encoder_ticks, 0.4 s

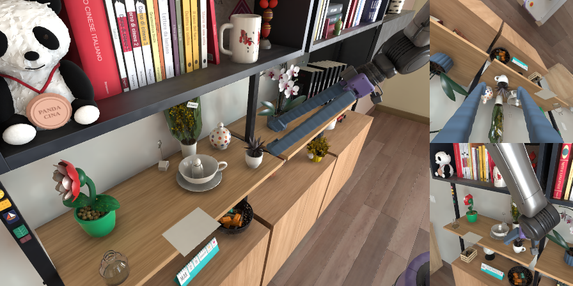R joints 44 16 136 -106 -45 41, 589 -154 133, 59 37 -71, -53 85 0, 125. Torso joints 383. Camera 223 504 586, 59 -59 -55, -71 -71 0
2552,2227,3598,847,1536,2509,125,383

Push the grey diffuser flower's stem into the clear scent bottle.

2563,2273,3576,843,1473,2458,125,383
